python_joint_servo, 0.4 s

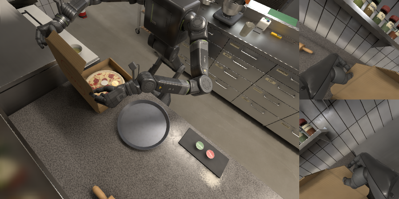R joints 76 49 -72 89 46 -25 114, 669 -165 274, 44 85 -30, 89 -46 0, 20, tips 15 23 125, 15 71 126, 6 43 74, -9 40 66, -21 39 59. L joints 58 46 -46 92 47 -33 99, 657 186 263, 46 -84 -29, -88 -48 -1, 0, tips 15 -41 124, 17 -52 125, 6 -45 63, -10 -42 56, -22 -42 51. Torso joints 338. Base. Camera 756 532 765, -43 -30 -85, -71 69 12
right.servo_j([1.327, 0.850, -1.250, 1.557, 0.803, -0.434, 1.998])
right.gripper.move(0.020)
right.move_thumb(0.015, 0.023, 0.125)
right.move_index(0.015, 0.071, 0.126)
right.move_middle(0.006, 0.043, 0.074)
right.move_ring(-0.009, 0.040, 0.066)
right.move_little(-0.021, 0.039, 0.059)
left.servo_j([1.005, 0.802, -0.805, 1.614, 0.822, -0.581, 1.726])
left.gripper.move(0.000)
left.move_thumb(0.015, -0.041, 0.124)
left.move_index(0.017, -0.052, 0.125)
left.move_middle(0.006, -0.045, 0.063)
left.move_ring(-0.010, -0.042, 0.056)
left.move_little(-0.022, -0.042, 0.051)
torso.move(0.338)
base.move(0.000, 0.000, 0.000)

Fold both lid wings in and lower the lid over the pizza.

right.servo_j([1.320, 0.839, -1.243, 1.551, 0.788, -0.439, 2.006])
right.gripper.move(0.019)
right.move_middle(0.006, 0.044, 0.074)
right.move_ring(-0.010, 0.040, 0.066)
left.servo_j([1.003, 0.801, -0.803, 1.616, 0.815, -0.582, 1.731])
left.move_thumb(0.022, -0.070, 0.110)
left.move_index(0.022, -0.024, 0.110)
